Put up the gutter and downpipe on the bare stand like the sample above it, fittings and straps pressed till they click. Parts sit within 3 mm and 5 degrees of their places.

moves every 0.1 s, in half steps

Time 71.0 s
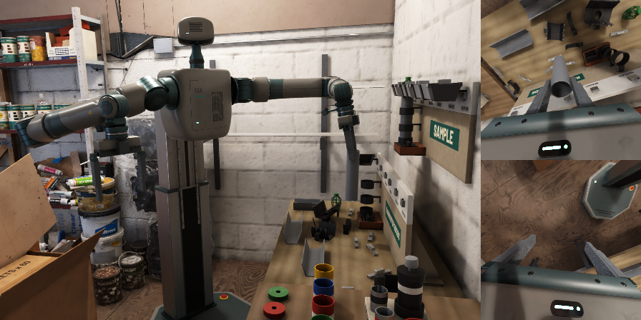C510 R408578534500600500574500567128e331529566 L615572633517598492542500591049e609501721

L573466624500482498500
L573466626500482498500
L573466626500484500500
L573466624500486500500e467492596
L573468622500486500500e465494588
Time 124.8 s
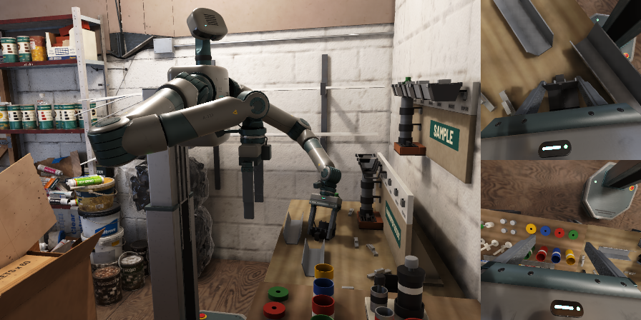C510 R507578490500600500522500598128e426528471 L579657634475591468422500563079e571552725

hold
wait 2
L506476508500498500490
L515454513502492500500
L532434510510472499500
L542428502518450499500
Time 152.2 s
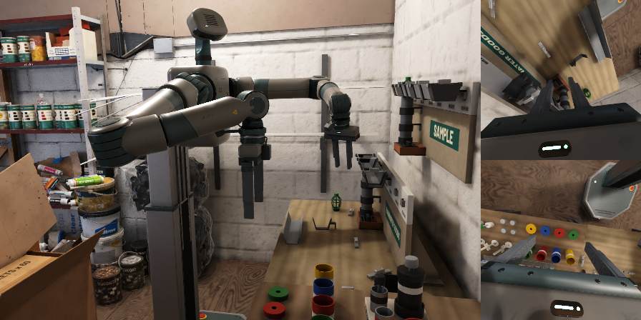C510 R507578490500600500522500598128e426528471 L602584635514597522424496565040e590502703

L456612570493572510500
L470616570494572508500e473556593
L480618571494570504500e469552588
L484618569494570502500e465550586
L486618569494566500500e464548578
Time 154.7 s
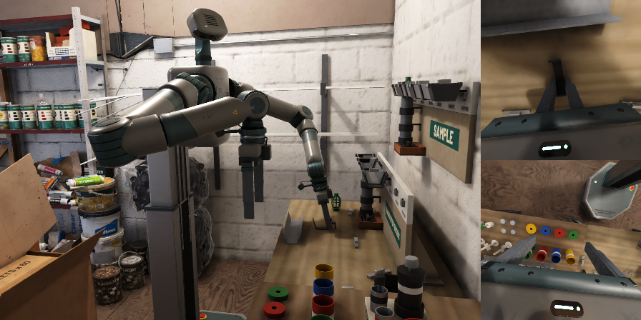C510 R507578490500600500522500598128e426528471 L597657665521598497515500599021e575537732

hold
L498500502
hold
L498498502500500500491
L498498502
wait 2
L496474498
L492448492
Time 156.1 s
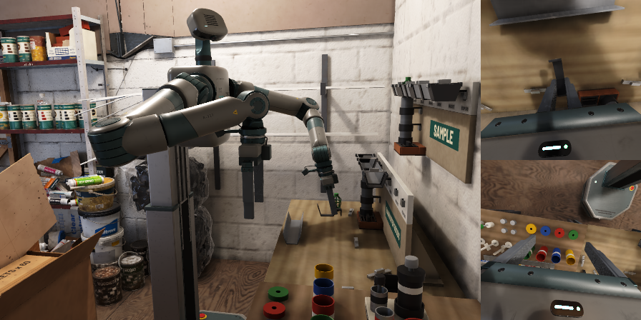C510 R507578490500600500522500598128e426528471 L599637651522598497516500599021e581527726

L526408397500504500500e539448418
L528410397
L528410397500504500500
L528410397
L528410397498504500500
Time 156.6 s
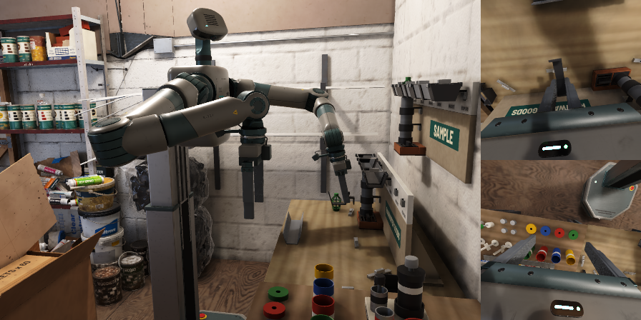C510 R507578490500600500522500598128e426528471 L606615625521598497518500598021e588516707

L525416405
L523424413
L522428419500502498500
L524428419
L533426412500504498500
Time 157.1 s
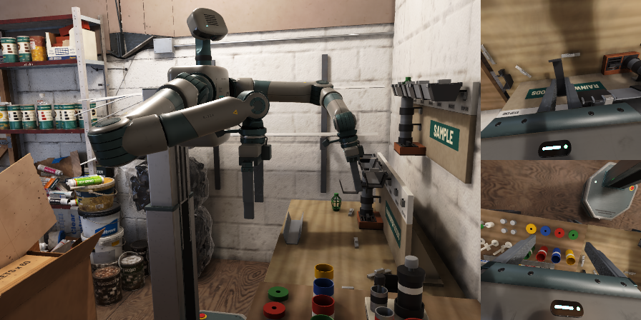C510 R507578490500600500522500598128e426528471 L612598604521598496520500598021e591507690

L541426404
L557438403
L569454410498502498500
L568480436
L558500463
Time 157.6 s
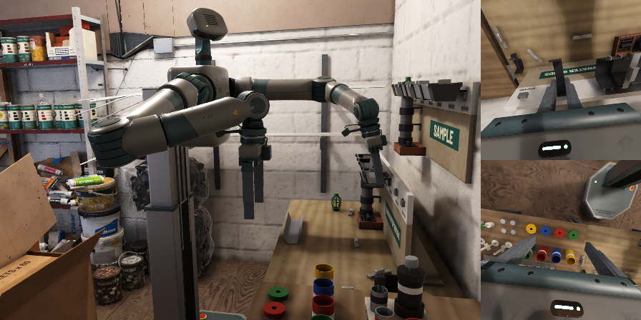C510 R507578490500600500522500598128e426528471 L626587584521598496522500598021e589503670

L537508488
hold
hold
L498498504500500500500
hold
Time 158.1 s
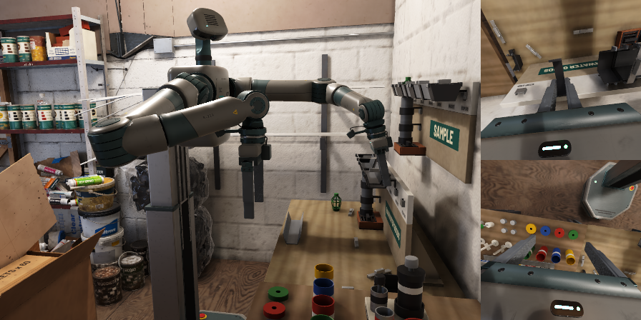C510 R507578490500600500522500598128e426528471 L629588584522597495522500598021e589505667

hold
hold
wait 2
L502498502500502498500
L508500500500504496500
L508506498
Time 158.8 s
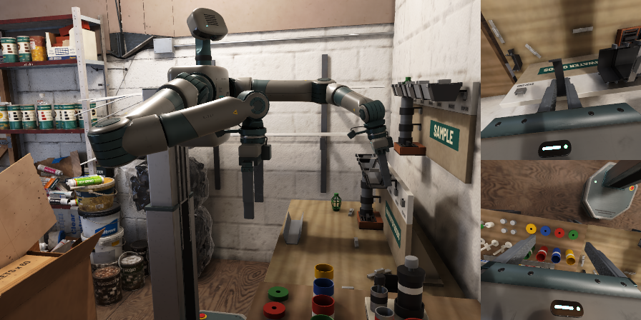C510 R507578490500600500522500598128e426528471 L630589583523597495523500597021e589505666

L506512500
L502518502
L500524504
L500526502
L498528502
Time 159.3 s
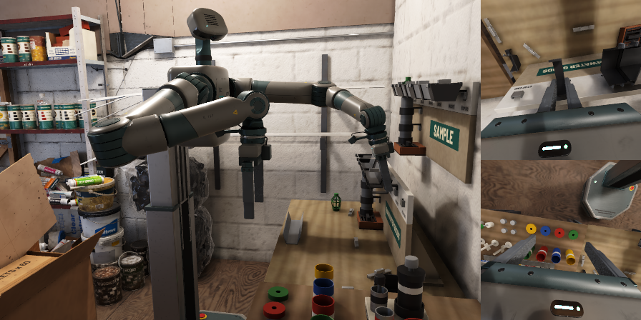C510 R507578490500600500522500598128e426528471 L631594583523597495524499597021e588508665

L498530502
L500534504498500498500
L500538504498500496500
L500546502
L500548504
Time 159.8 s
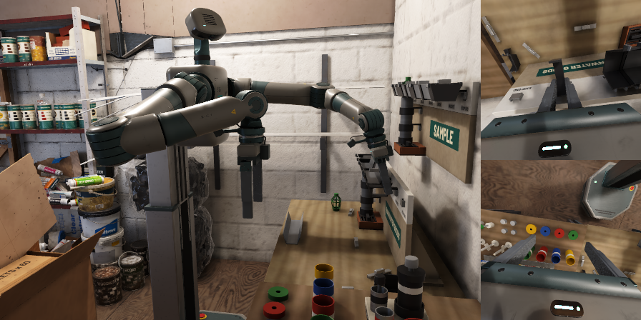C510 R506577490500600500522500598128e426527471 L631596583525597494523500597021e588510665

hold
hold
L498524504
L498504504502500502513
L498498504
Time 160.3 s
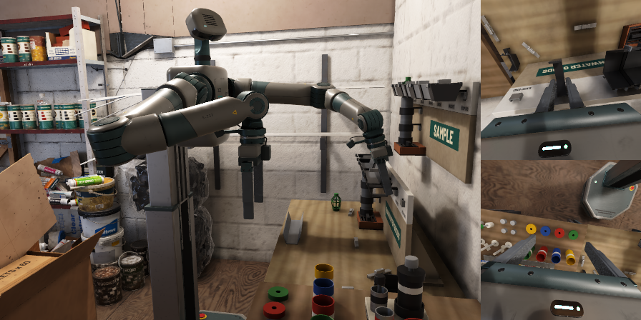C510 R507578490500600500522500598128e426527471 L631596583525596494523500597026e588510666

hold
hold
L492486506
L490472505
L488456505
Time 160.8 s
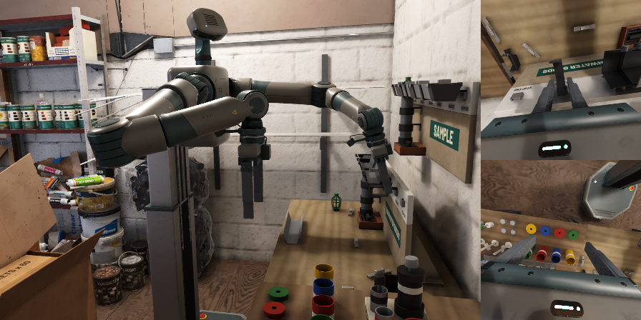C510 R507578490500600500522500598128e426528471 L630594583525597494524500597034e588508666

L486440505
L480432507
L457432512
L435442518
L416470531e504464532
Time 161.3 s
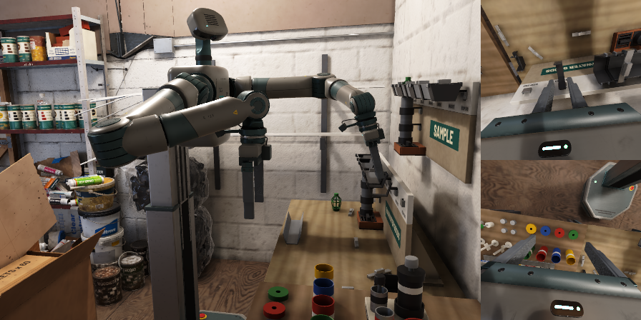C510 R507578490500600500522500598128e426528471 L622580585525597494524500597034e589499671

L411500543500500502520e504480538
L423524556e505500548
L440540565502500504500
L456550576
L461562584502500504500
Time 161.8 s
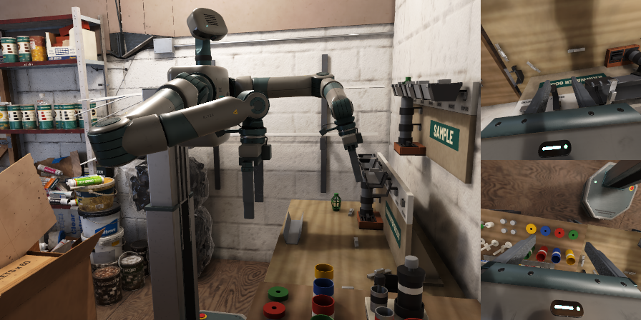C510 R507578490500600500522500598128e426528471 L607588599524597495524499597054e591498683

L467572592500500504500
L471582595
L481598589500500504500
L492610578
L503620560502500504500
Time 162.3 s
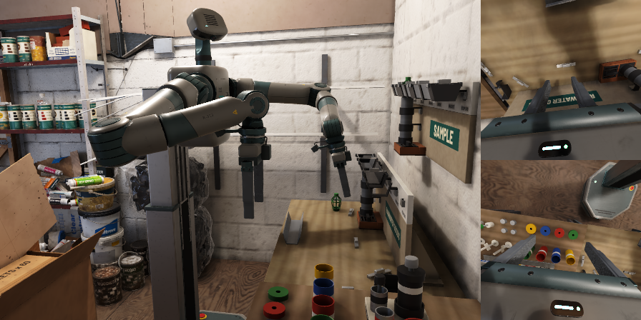C510 R507578490500600500522500598128e426528471 L603609618522598495524500597054e590510699

L514626545
L523628525
L527626514500502502500
L530620504
L532612500
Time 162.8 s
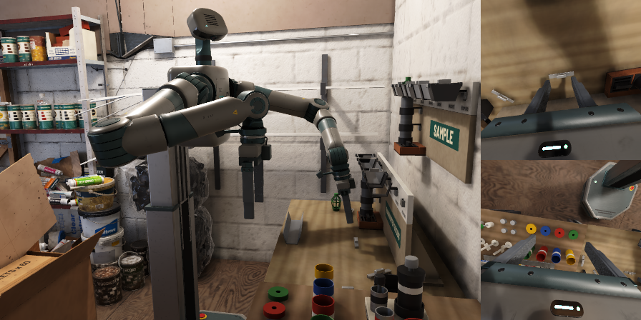C510 R507578490500600500522500598128e426528471 L609638622519598495524500597054e587528699

L528592498
L520568495
L512536497
L504514498
hold
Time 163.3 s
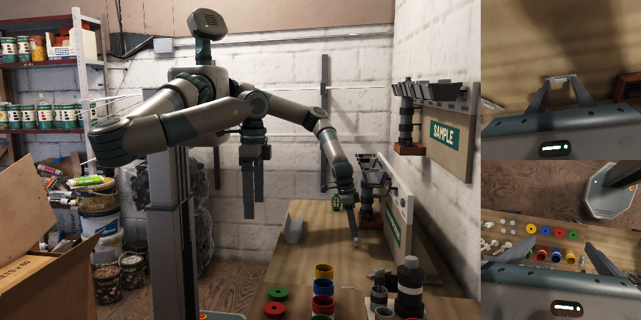C510 R507578490500600500522500598128e426528471 L613649621519598495525500597054e585537694

L498498502
hold
L500500502
L504514500
L508528500
L508536500
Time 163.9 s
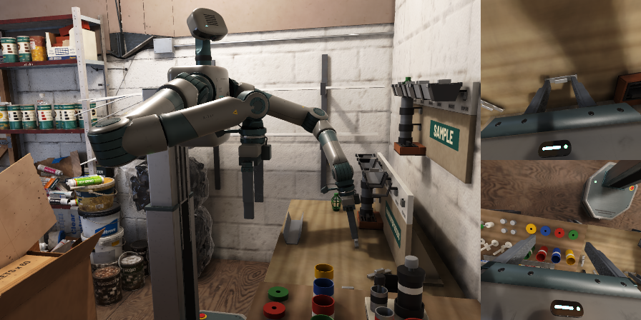C510 R507578490500600500522500598128e426528471 L613652621519598495525500597054e584539693

L508534500
L502522500
L500510500500500500500
hold
L498498502500500500473
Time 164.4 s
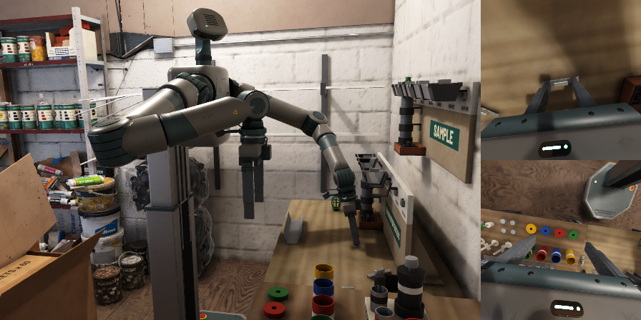C510 R507578490500600500522500598128e426528471 L614657620519598495525500597054e583542691

hold
hold
hold
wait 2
L496474506e508478506
L491446514
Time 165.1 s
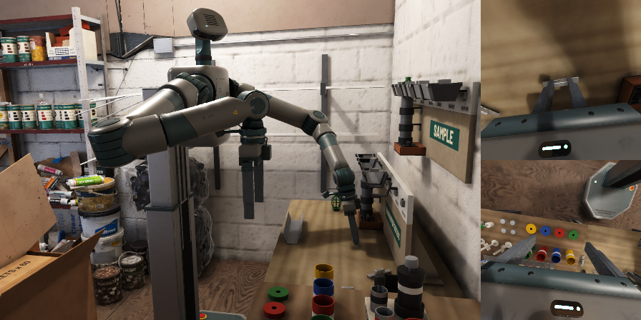C510 R507578490500600500522500598128e426528471 L614654621519598495524500597035e583541691

L486418531
L483406551
L484400567
L484400575
L484398579
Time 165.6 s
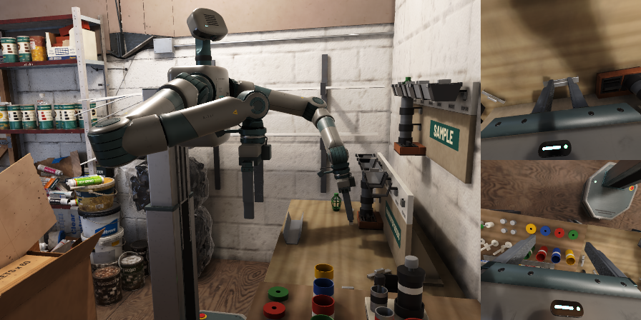C510 R507578490500600500522500598128e426528471 L611633633520598495525500597035e586526707

L485396585500498502500
L485392589500492502500
L485390593500484504500
L483388595500464506500e473426587
L483386595500446508500
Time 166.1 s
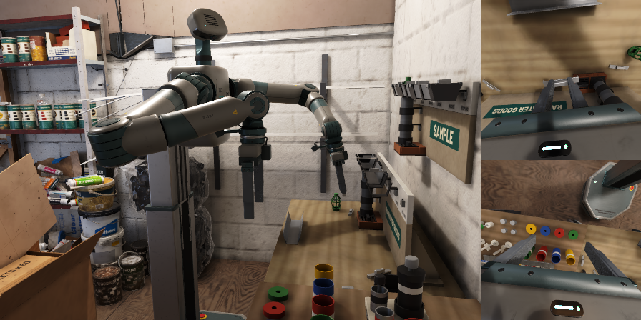C510 R507578490500600500522500598128e426528471 L608612651519598496515501599035e582510730

L485388597500426508500
L487388597502416508500
L497388598502406506500
L515390593502402506500e469448546
L548404579504400502500e485450519
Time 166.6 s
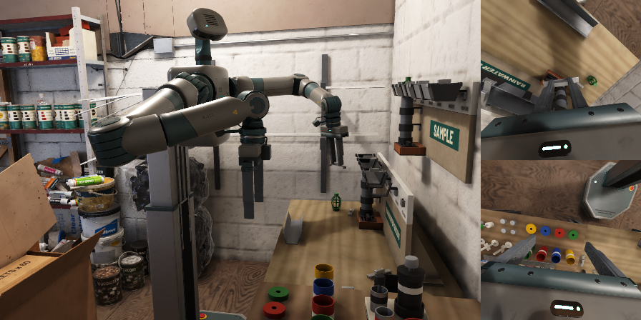C510 R507578490500600500522500598128e426528471 L608584674512599507445500584035e573497746

L581424559506404500500
L604452532506412498500
L616476508506422496500
L615498492506434494500
L607510484506448494500
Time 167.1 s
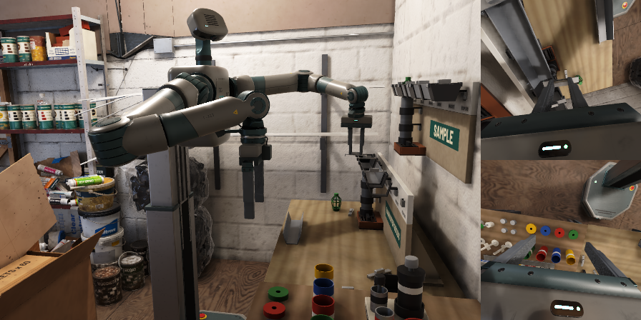C510 R507578490500600500522500598128e426528471 L629577679505599516408498539035e579493736

L589512485504464494500
L569510488502478494500
L542504492
hold
hold
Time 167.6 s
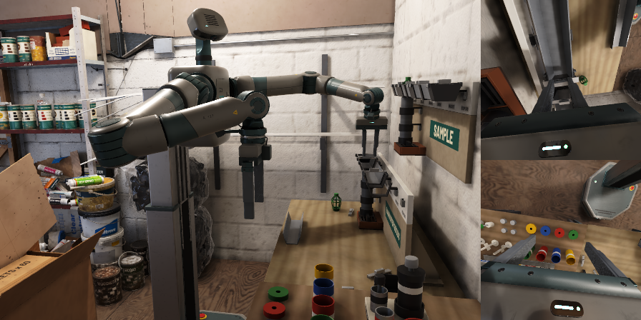C510 R507578490500600500522500598128e426528471 L644578676504598519402500522035e584495724

hold
hold
hold
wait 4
L500510502502500500500
L500518502504500500500
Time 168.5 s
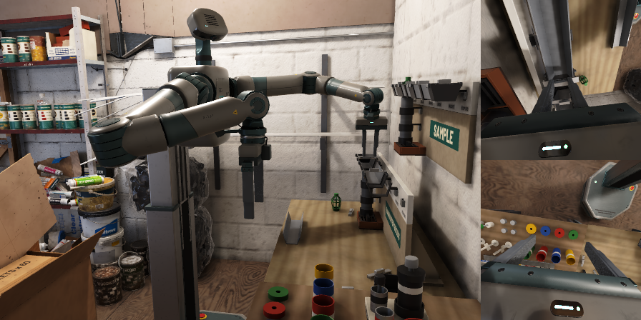C510 R507578490500600500522500598128e426528471 L644579676504598520403500522035e584495724

L500526500e507506480
L498526500e507508484
L498528502
L496532502
L498530502
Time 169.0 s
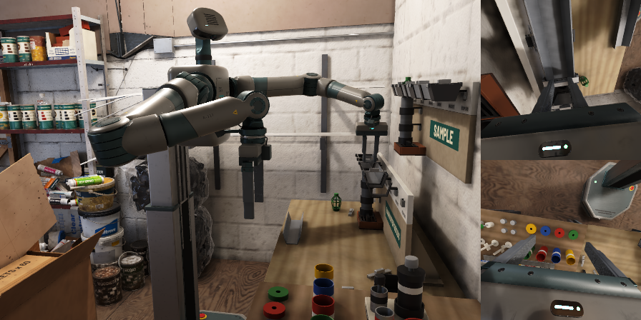C510 R507578490500600500522500598128e426528472 L644585675504598521402499522035e585497722

L498532502
L498534502
hold
hold
hold
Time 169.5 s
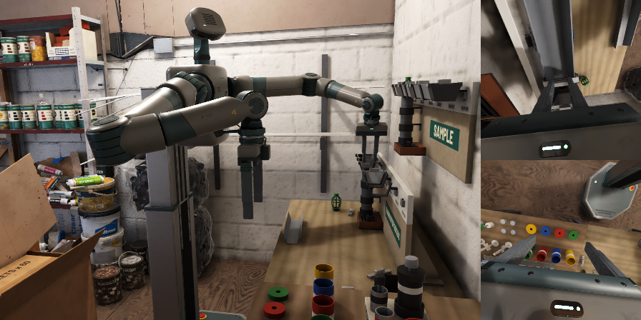C510 R506578490500600500522500598128e426527471 L644585675505597522402500522035e585498721

hold
L498516504
L498502504498500502513
L498500502
hold
hold
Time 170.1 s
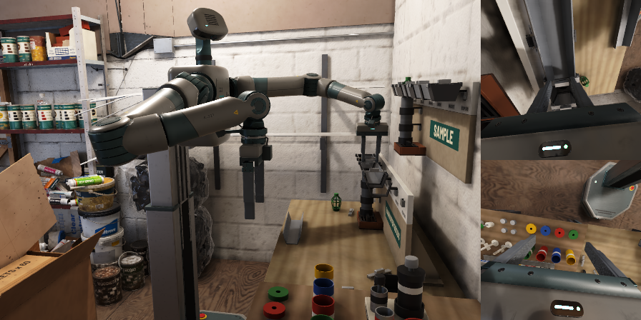C510 R507578490500600500522500598128e426527471 L644585675504598522402499522048e585497722

L494496504
L492478504
L490460505498498500500
L479460525496492496500
L465474552494486494500
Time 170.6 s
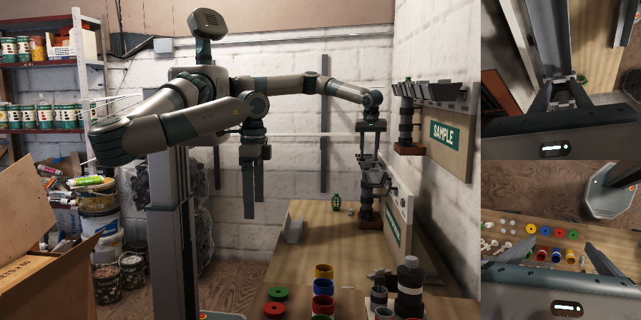C510 R507578490500600500522500598128e426528472 L642580676505598521402501521048e584495725

L452492579493478490500
L449502595489472487506
L446510599487466485500
L447516597485464483500
L449520589483462483500
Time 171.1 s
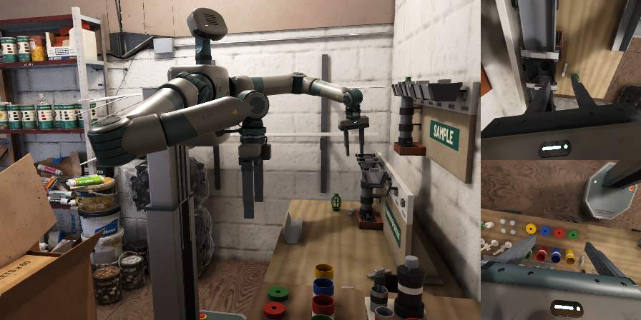C510 R507578490500600500522500598128e426528472 L632580696512598514401512498054e570495750

L453526588481460485500
L455538588479454485500e411524595
L459558590475450483500e409532587
L468582580473446480500e414536573
L482602567469444482500
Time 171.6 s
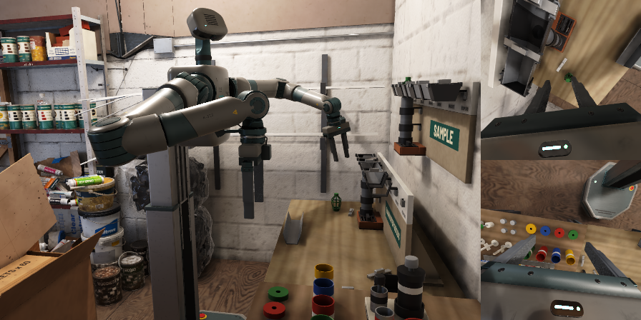C510 R507578490500600500522500598128e426528471 L622591715522597503411522460054e550502772

L498618544467444484500
L513628525467444484500
L522630505467448486500
L528630494467450488500
L531626488468456490500e530560470
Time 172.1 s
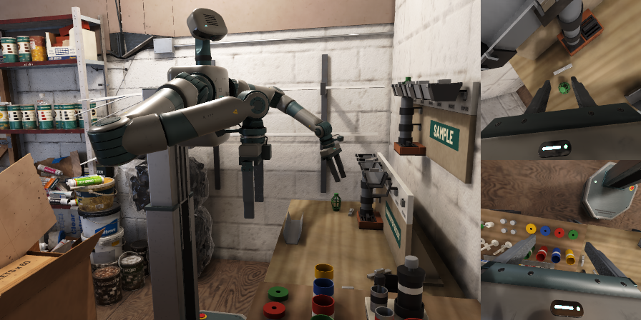C510 R507578490500600500522500598128e426528471 L624617721533594491435516425054e546514774

L531622488470460490500e530564466
L529612490474468493500e528566463
L525600489480476495500e524566463
L521582491486484495500e524556463
L516562493
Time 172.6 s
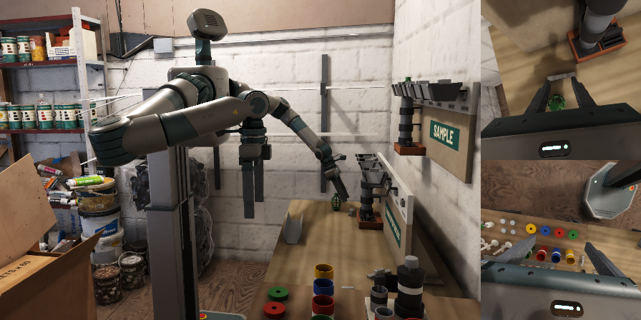C510 R507578490500600500522500598128e426528471 L631644719541589482459501409054e551527767

L508536496498496498500
hold
L500502500
hold
hold
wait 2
